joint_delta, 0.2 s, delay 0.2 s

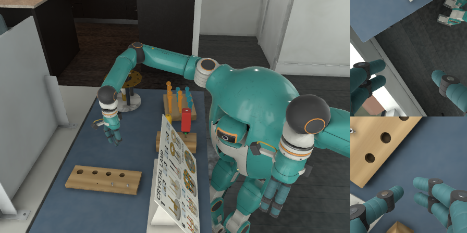R joints 93 81 -80 101 98 -81 130, 479 -327 137, -1 0 -100, 1 -100 0, 12, tips 0 -15 145, 12 14 146, -12 14 147. L joints 126 92 -76 97 -63 114 -125, 399 356 413, 0 0 -100, -96 -28 -1, 60, tips 0 39 145, 12 -38 146, -12 -38 146. Torso joints 458. Base. Camera 829 515 933, -50 -62 -60, -79 62 2

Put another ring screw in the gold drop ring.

R528308477339478506508501t500500500i500500500m500500500 L507502504499501505502501t500500500i500500500m500500500 T498 B500500500
